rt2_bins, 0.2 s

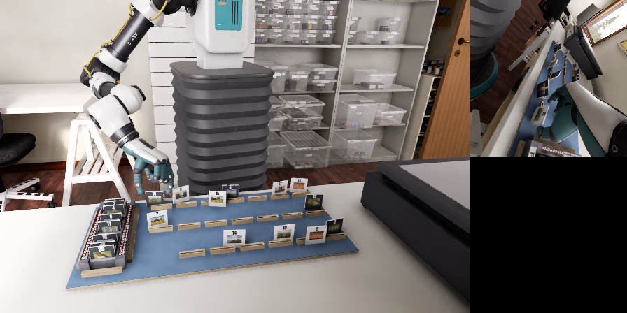R 333 -286 59, 25 -7 -97, 29 96 0, 35, tips 16 12 125, 15 82 126, 7 43 74, -10 40 65, -21 39 59. Base. Camera 1065 -333 460, -86 31 -39, 33 94 2

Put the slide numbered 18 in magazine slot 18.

0 128 128 124 128 128 128 179 128 132 128 128 124 128 128 128 128 128 128 128 128 128 128 128 128 128
